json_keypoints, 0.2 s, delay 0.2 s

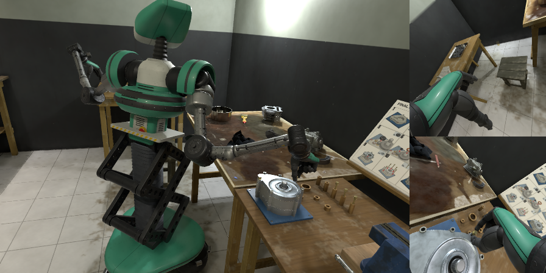R 33 -661 105, 6 -1 -100, 97 -24 6, 5, tips 16 33 124, 15 62 125, 7 44 74, -10 41 66, -22 40 60. L 241 677 226, 0 0 -100, -100 0 0, 96, tips 15 12 123, 21 -106 124, 4 -106 125, -13 -107 122, -28 -104 102. Base. Camera -838 -746 581, 81 44 -39, 50 -86 6
{"right": {"points": [26.2, -659.3, 224.5, 21.2, -658.0, 103.9, 45.4, -663.9, 105.4], "thumb": [15.8, 33.0, 123.7], "index": [15.4, 61.6, 124.9], "middle": [6.9, 44.3, 73.7], "ring": [-9.6, 41.1, 66.3], "little": [-21.7, 39.5, 59.6]}, "left": {"points": [240.5, 677.5, 345.9, 183.0, 677.1, 225.6, 299.0, 677.2, 226.1], "thumb": [15.0, 12.0, 123.1], "index": [21.1, -105.7, 124.2], "middle": [4.0, -106.2, 125.3], "ring": [-12.6, -106.9, 121.5], "little": [-28.1, -104.4, 102.2]}, "base": [0.0, 0.0, 0.000]}

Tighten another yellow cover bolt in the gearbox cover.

{"right": {"points": [26.4, -659.5, 224.6, 23.7, -658.8, 104.2, 43.1, -663.5, 105.4], "thumb": [3.7, 38.4, 123.8], "index": [27.1, 56.3, 125.0], "middle": [6.9, 44.2, 73.0], "ring": [-9.6, 41.2, 65.9], "little": [-21.5, 39.5, 59.6]}, "left": {"points": [240.5, 677.4, 345.9, 183.1, 677.0, 225.7, 299.0, 677.2, 226.2]}, "base": [0.1, 0.1, 0.000]}
